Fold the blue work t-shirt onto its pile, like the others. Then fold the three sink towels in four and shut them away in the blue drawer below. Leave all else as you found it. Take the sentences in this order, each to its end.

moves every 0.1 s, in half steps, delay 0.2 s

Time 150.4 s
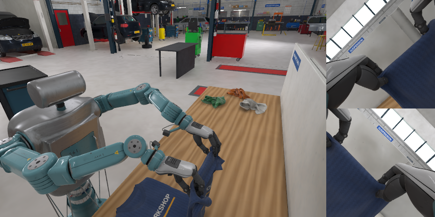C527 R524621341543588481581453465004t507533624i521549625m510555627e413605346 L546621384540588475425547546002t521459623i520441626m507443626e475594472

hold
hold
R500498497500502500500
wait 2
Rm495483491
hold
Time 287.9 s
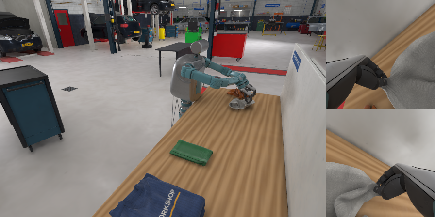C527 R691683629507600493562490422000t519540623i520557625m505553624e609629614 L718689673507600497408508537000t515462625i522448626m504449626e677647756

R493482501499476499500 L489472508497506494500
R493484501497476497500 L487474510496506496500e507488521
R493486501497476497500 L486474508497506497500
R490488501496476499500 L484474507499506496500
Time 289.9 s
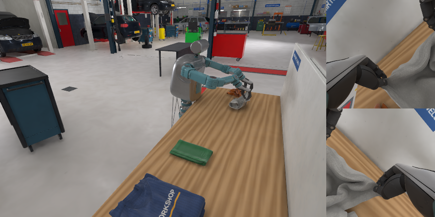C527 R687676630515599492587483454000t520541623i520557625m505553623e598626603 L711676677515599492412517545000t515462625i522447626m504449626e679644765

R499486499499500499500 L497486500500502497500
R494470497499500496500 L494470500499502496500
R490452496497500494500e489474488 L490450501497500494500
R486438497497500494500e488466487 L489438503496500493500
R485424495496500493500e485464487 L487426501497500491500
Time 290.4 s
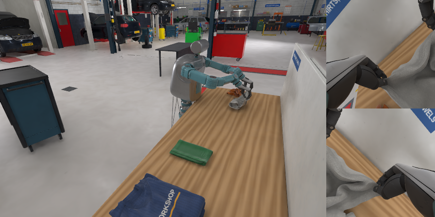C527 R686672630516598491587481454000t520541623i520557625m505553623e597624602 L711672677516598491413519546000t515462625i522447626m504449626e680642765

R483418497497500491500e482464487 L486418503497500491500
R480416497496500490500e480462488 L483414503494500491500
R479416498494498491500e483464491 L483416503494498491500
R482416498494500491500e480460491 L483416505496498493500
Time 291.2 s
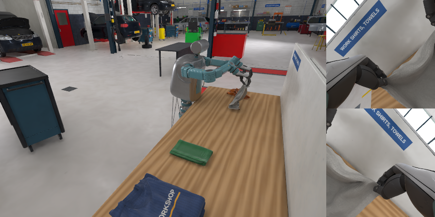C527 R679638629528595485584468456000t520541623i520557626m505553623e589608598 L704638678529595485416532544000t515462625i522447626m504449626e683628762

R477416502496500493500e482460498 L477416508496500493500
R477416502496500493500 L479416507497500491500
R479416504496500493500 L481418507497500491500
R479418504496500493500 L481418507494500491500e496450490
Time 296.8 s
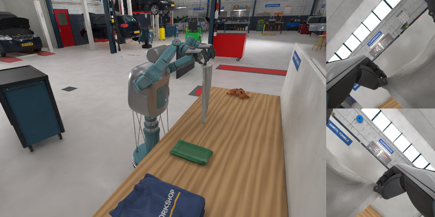C527 R562575547547585476576447461000t520542623i520558626m505553623e477582517 L589575598547585476425553539000t515462625i522447626m504449625e571586675

B486468500
B489474500
B491479500
B494485500
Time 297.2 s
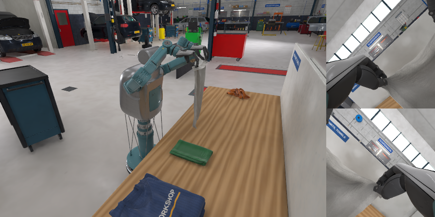C527 R549575535547585476576447461000t520542623i520558626m505553623e465582507 L575575587548585476425553539000t515462625i522447626m504449625e559586665

B497492500
hold
hold
hold
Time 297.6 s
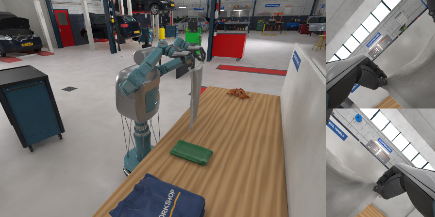C527 R544575531547585476576447461000t520542623i520558626m505553623e461582504 L571575583548585476425553539000t515462625i522447626m504449625e555586662

hold
hold
hold
hold
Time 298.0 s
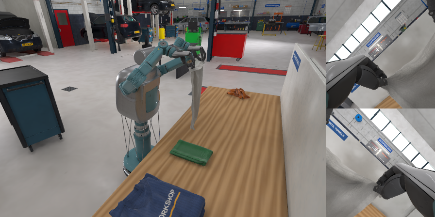C527 R545575532547585476576447461000t520542623i520558626m505553623e461582504 L571575583547585476425553539000t515462625i522447626m504449625e555586662

hold
hold
hold
hold
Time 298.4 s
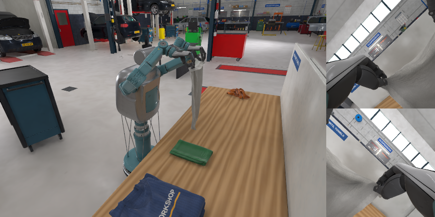C527 R545575532547585476576447461000t520542623i520558626m505553623e461582504 L571575583547585476425553539000t515462625i522447626m504449625e555586662

hold
hold
hold
hold
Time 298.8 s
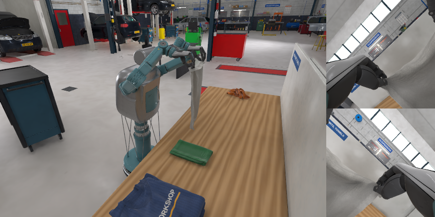C527 R545575532547585476576447461000t520542623i520558626m505553623e461582504 L571575583547585476425553539000t515462625i522447626m504449625e555586662

hold
hold
hold
hold
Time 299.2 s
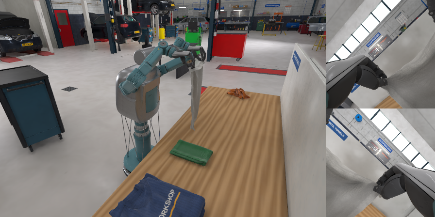C527 R545575532547585476576447461000t520542623i520558626m505553623e461582504 L571575583547585476425553539000t515462625i522447626m504449625e555586662

hold
hold
hold
hold
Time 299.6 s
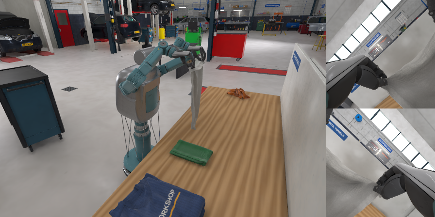C527 R545575532547585476576447461000t520542623i520558626m505553623e461582504 L571575583547585476425553539000t515462625i522447626m504449625e555586662

hold
hold
hold
hold
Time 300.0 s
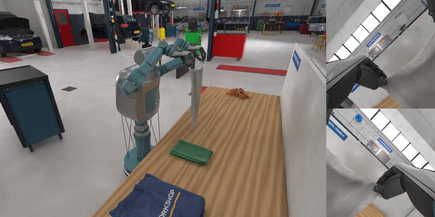C527 R545575532547585476576447461000t520542623i520558626m505553623e461582504 L571575583547585476425553539000t515462625i522447626m504449625e555586662

hold
hold
hold
hold
hold
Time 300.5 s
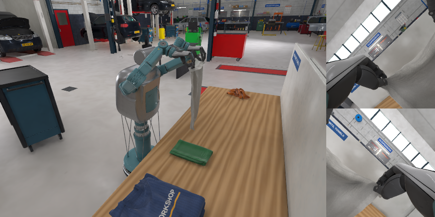C527 R545575532547585476576447461000t520542623i520558626m505553623e461582504 L571575583547585476425553539000t515462625i522447626m504449625e555586662

hold
hold
hold
hold
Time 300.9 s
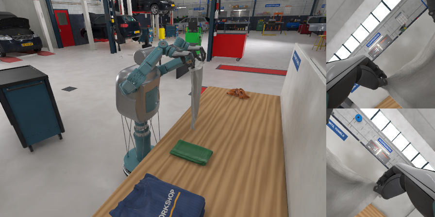C527 R545575532547585476576447461000t520542623i520558626m505553623e461582504 L571575583547585476425553539000t515462625i522447626m504449625e555586662

hold
R491500506501500501500 L491500506501500501500
R481500510 L483500511501500504500e494486511
R470498515503500506500 L471498516501500507500e488474520
R461498521504500507500 L463498522504500507500e485468525
R454498527504500510500 L457498528506500509500e481462529
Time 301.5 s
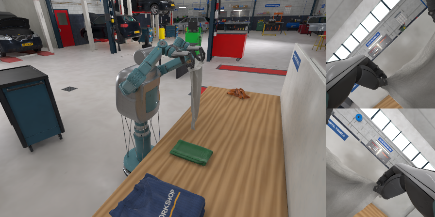C527 R542576533546586477576448461000t520542623i520558626m505553623e460582504 L569576585546586476424551540000t515462625i522447626m504449625e554584664

R450500529504502510500 L453500532504500510500e475458532
R450502529504500510500e486480508 L450500532504500510500e473458535
R450500529505500511500e472470508 L451500530505500511500e470458535
R450500529505500511500e460462511 L451500530505500511500e467458535
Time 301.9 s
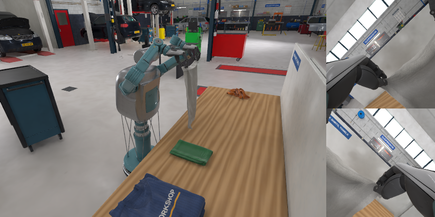C527 R532576539540589479579455459000t520541623i520558626m505553623e458578505 L559576591540589479421545541000t515462625i522447626m504449625e549575671

R449500530507500510500i499474487e464468512 L450500532505500511500e467462535
R447502532507500510500m499491496e477478511 L448502533505500511500e468468531
R447504532505500511500e476476512 L447504534505500511500e468472531
R444506534504500513500e470472515 L446506536505500511500e474478525
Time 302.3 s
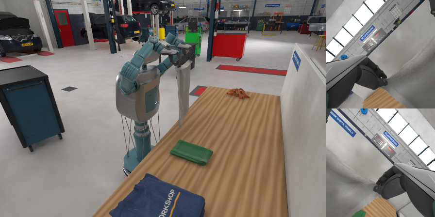C527 R521576545533593483582463457000t520541623i521558626m505553623e451572507 L548576598533593483418538543000t515462625i522447626m504450625e543567678

R441508534507500513500t500533482m501491495e474476514 L443508539507500513500e481484518
R446510533507500513500 L447510537507500513500
R451514527505500511500i498474487 L453512532507500510500
R461516523506500509500 L464516523506500509500
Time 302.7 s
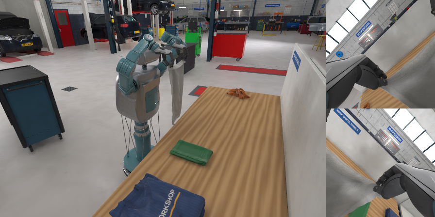C527 R509578553525596487585471456000t520541623i521558626m504552623e446567510 L536578606525596486415529544000t515462625i522448626m504450625e538564682

R471520516504500507500i498473487 L473520518504500507500
R481536510t500533482 L483536511
R489554505m500490495 L487554507
R491566503501500501500 L493566504501500501500
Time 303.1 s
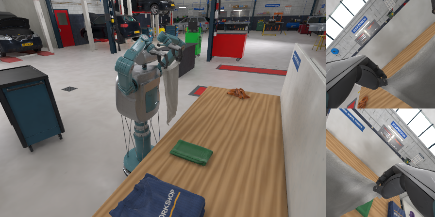C527 R501582557520597490586478455000t521541623i522557626m505553624e445567510 L529582611520597490414523545000t515462625i522448626m504450625e538564684

R493568501 L494568503
R499552501501500501500t500534481 L499554501500500503500
R506534497 L504534499
R520520489e502510493 L521518490500500500500
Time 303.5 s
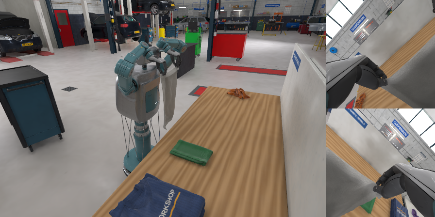C527 R499595558519598490587478455000t520541623i521557626m504552624e445571506 L527595612519598490413522545000t515462625i522448626m504450625e541567684

R536512479499500499500i498473486 L537512481e511514500
R551508473 L553508474500500497500
R561506469499500496500 L563506470499500496500
R566506464497500494500 L567506469497500494500
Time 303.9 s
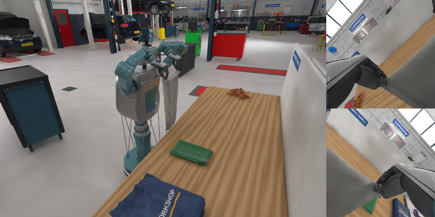C527 R504599555520598490586478455000t520541623i521557626m504552624e447574505 L532599609519598490413522545000t515462625i522448626m504450625e544570684

R566504464 L566506467497500494500
R560504467499500496500 L560504470497500494500
R556504471497500494500 L556504471497500494500
R551504473497500494500e511510497 L551504473
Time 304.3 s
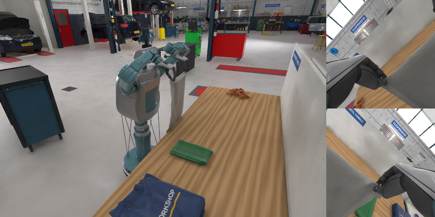C527 R518601548522597489586475455000t520541623i521558626m504552624e451579502 L546601602523597489414525545000t515462625i522448626m504450625e548575682

R551504473497500494500 L551504473496500496500
R551502473497500494500 L553502474497500494500
R551504473497500494500 L553504474497500494500e507510493
R553502474497500494500 L553502474497500494500
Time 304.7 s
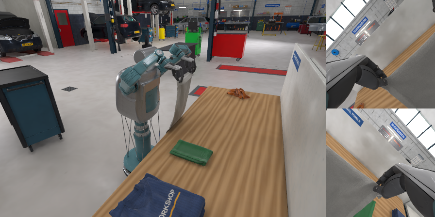C527 R530601542525596487585472456000t520541623i521558626m504552624e455581502 L558601596525596487415529544000t515462625i522448626m504450625e551579680

R550502474497500494500 L551502473496500493500
R550502474496500493500 L551504473496500493500e516524485
R550502474496500493500 L550502474497500494500e514522483
R546502475497500494500 L546500478497500494500e509514489
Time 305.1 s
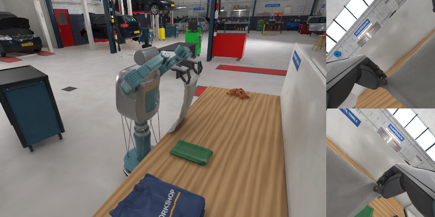C527 R541602536529595485584468456000t520541623i521558626m504552624e459584502 L569602590529594485416533544000t515462625i522447626m504450625e553582677

R537502481499500496500 L537500484497500494500e504506493
R527500485499500496500 L527500488
R519498490499500496500 L519500490497500497500
R509500494 L510502493
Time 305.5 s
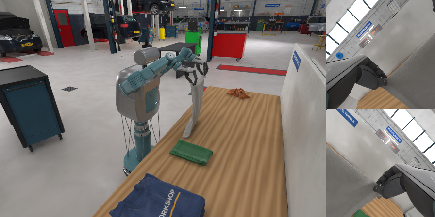C527 R550602531532593483583464457000t520542623i521558626m504552624e462585502 L578602585533593484417536543000t515462625i522447626m504450625e554584675

hold
R500500500
hold
R500500500
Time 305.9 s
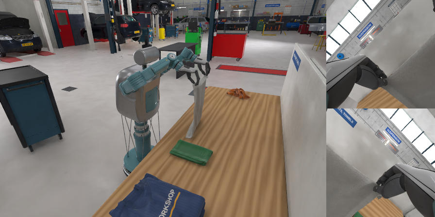C527 R552602530533593483582463457000t520542623i521558626m504552624e462586502 L580602584533593483418538543000t515462625i522447626m504450625e555584674

hold
hold
hold
hold
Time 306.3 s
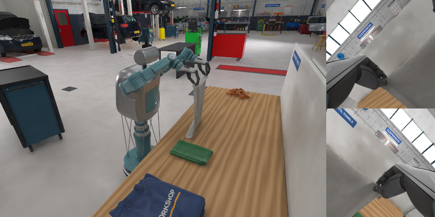C527 R552602530533593483582463457000t520542623i521558626m504552624e462586502 L580602584533593483418538543000t515462625i522447626m504450625e555584674

hold
hold
hold
hold
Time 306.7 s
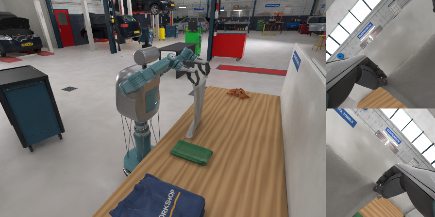C527 R552602530533593483582463457000t520542623i521558626m504552624e462586502 L580602584533593483418538543000t515462625i522447626m504450625e555584674

hold
hold
hold
hold
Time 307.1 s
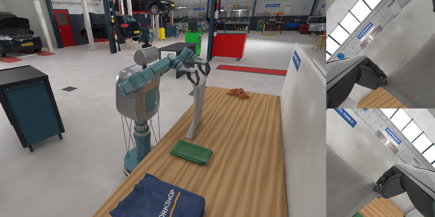C527 R552602530533593483582463457000t520542623i521558626m504552624e462586502 L580602584533593483418538543000t515462625i522447626m504450625e555584674

hold
hold
hold
hold
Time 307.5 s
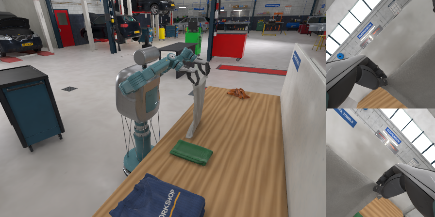C527 R552602530533593483582463457000t520542623i521558626m504552624e462586502 L580602584533593483418538543000t515462625i522447626m504450625e555584674

hold
hold
R507508496 L509508497
R517516492 L517516492501502501500
R529526486500500503500 L529526486
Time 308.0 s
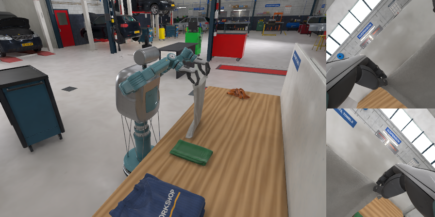C527 R552602530533593483582463457000t520542623i521558626m504552624e462586502 L580602584533593483418538543000t515462625i522447626m504450625e555585674

R537534481 L536532482501500501500
R543540478501500501500 L543540478500500503500
R547544477501500501500 L546544475501500504500
R549546475501500504500 L547548477
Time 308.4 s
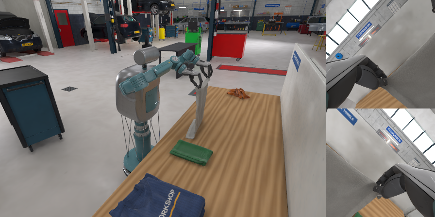C527 R558608527532593483583464457000t520542623i521558626m504552624e466590502 L586608581532593483418536544000t515462625i522447626m504450625e557589671

R547548477 L547548477501500501500
R546546475501500501500 L547546477501500504500e506520477
R546546475501500501500 L546546475
R546548475503500503500 L546546475501500501500
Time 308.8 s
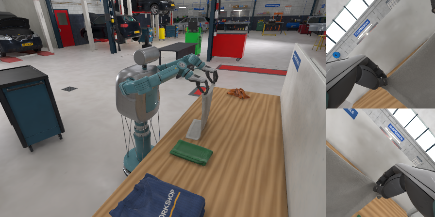C527 R569618522529594484584467456000t520542623i521558626m504552624e472596503 L596618576529594485417533544000t515462625i522447626m504450625e559594666

R547548477 L547550477503500503500
R546548475503500503500 L547548477
R546548475501500504500 L546548475501500504500
R550550474501500504500e535520525 L550550474
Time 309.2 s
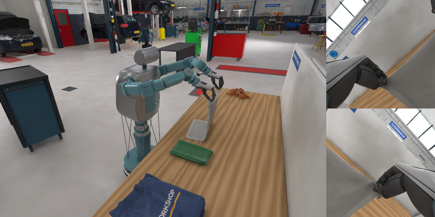C527 R578629517527595486584469456000t520541623i521558626m504552624e478602506 L606629571527595486416530545000t515462625i522448626m504450625e560600660

R554550473503500503500 L554552473501500504500
R553550474503500503500 L553552474501500504500
R546550475501500504500 L547550477501500504500
R530550485501500504500 L530548485503500503500
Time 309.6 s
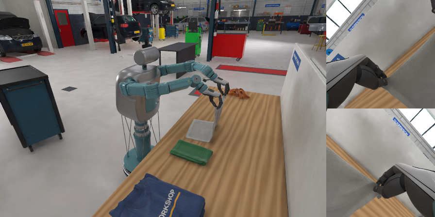C527 R589639511524596488585473455000t520541623i521558626m504552624e486607512 L617639565523596488415526545000t515462625i522448626m504450625e559607650

R511548495 L509546494501500501500e497514486
R484544507501500501500 L484544507501498501500e505508514
R461542518 L463542519
R446542527503500503500 L447544529501500504500
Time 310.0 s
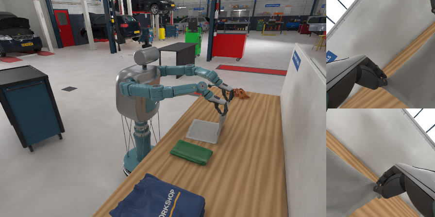C527 R594650509521597489586476455000t520541623i521558626m504552624e489612514 L622650563521597489414524545000t515462625i522448626m504450625e559611646

R440544533e463506461 L440542533
R440544530501500504500 L441544531501500504500
R446544527501500504500 L446546527503500503500
R450546526503500506500 L450546526504500504500
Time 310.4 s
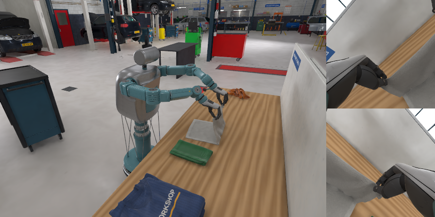C527 R583659515520598490586478455000t520541623i521558626m504552624e481614506 L610659568519598490414522545000t515462625i522448626m504450625e562614657

R451546525503500506500 L451546525503500506500
R453546523503500506500 L454546525503500506500
R456546523503500506500 L456546523503500506500e503512517
R461542521503500506500 L461540521503500506500
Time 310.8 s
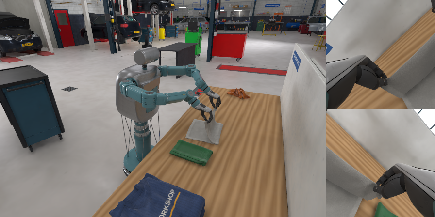C527 R572669520517598491587481455000t520541623i521558626m504552624e476618502 L599669574516598491413519546000t515462625i522448626m504450625e563618663

R467534515503500506500 L469534516503500506500
R476526512e493504496 L476526512
R483520508 L483518508
R493510504501500501500 L491510506501500501500
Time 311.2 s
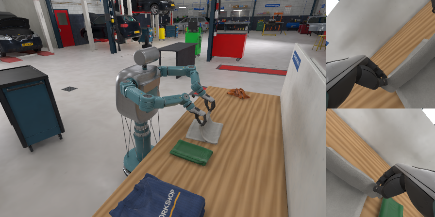C527 R564677524513599493588485454000t520541623i521557626m504552624e474621500 L592677578513599493412515546000t515462625i522448626m504450625e563620666

hold
R500498500
hold
hold
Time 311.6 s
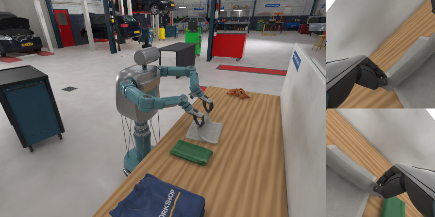C527 R562679525512599493588486454000t520541623i521557626m504552624e473621500 L590679579512599494412514546000t515462625i522448626m504450625e563620666

hold
hold
L501500499
hold
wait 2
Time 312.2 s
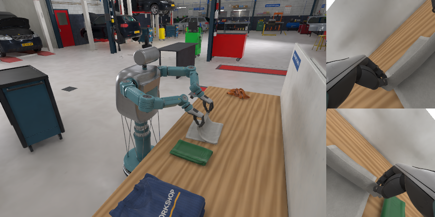C527 R562679525512599493588486454000t520541623i521557626m504552624e473621500 L590679579512599494412514546000t515462625i522448626m504450625e563620666

R496506501499498499500 L491504503499498499500
R490512504497496494500 L481510507497496494500
R481520507496494490500 L471520514496494490500
R477526508493492487500 L466524516493494487500
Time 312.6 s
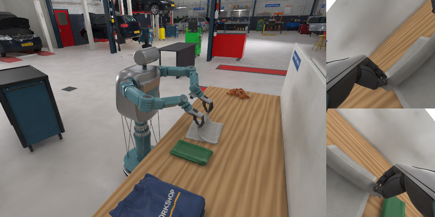C527 R561680526514599493588484455000t520541623i521557626m504552624e472622500 L588680579514599493412516545000t515462625i522448626m504450625e563621666

R474532511492492486500 L460530516493492484500
R473536512493492484500 L459536518492492483500e497528497
R472538511493494481500 L457540516492494483500
R472540511493494481500 L460540516493494481500
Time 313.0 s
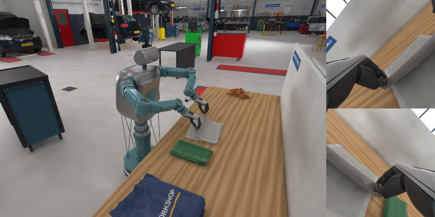C527 R557686528525596489588472461000t520542623i521558626m504552624e467628497 L581686583525596489412528539000t515462625i522448626m504450625e563627667

R474542511493494481500e479538498 L463542516493494481500
R477544511493494481500e482538501 L466544516493494481500
R480540511493496484500 L470540512493496484500
R483534508495496486500 L477534508495496486500
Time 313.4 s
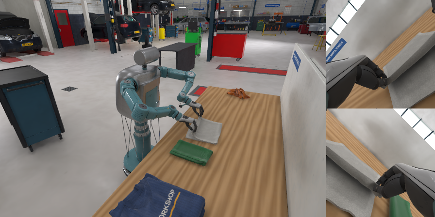C527 R552695530538591485585459467000t520542623i521558626m504552624e462636496 L573695586539591485415542533000t515462625i522448626m504450625e561636665

R489526505495498489500 L484526507496498490500
R491520503496498493500 L489520505499500493500
R497510503499500496500 L494510503499500496500
hold
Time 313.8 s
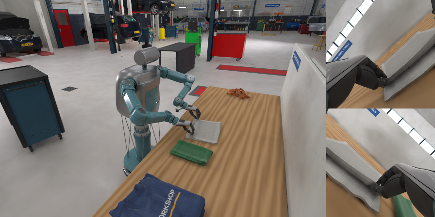C527 R549700531546587483582451470000t520542623i521558626m504552624e460643497 L570700588546587482419549531000t515462625i522448626m504450625e559643664

R500500500
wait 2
Rt500529484i499475488m501492496 Lt505463481i497525487m501512493
Rt497513494i500488495m500501499 Lt502481491i498510495m500501497
Rt496493500i500503499m500510501 Lt500503498i499491500m500489499
Rt495486501i501508499m500513501 Lt499511499i500487499m499486499
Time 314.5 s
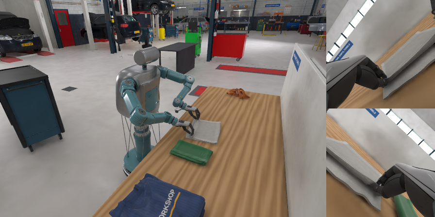C527 R549701531547587483581450470000t520542623i520558626m504552624e460643497 L570701588547587482419550530000t516462625i522447626m505449625e559643663

Rt494484501i500509499m500513501 Lt499513500i500486499m500485501
Rm500507501
Rt499495500i500503500m500502500 Lt500504501i500497500m500497501
Rt500500501
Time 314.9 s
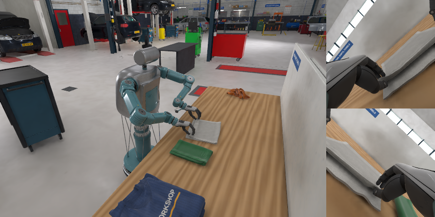C527 R549701531547587483581450470022t515529624i521565625m504566625e460643497 L570701588547587482419550530022t515471624i521434625m504434625e559643663

Ri500499501
Li500501500
Ri500499500
hold
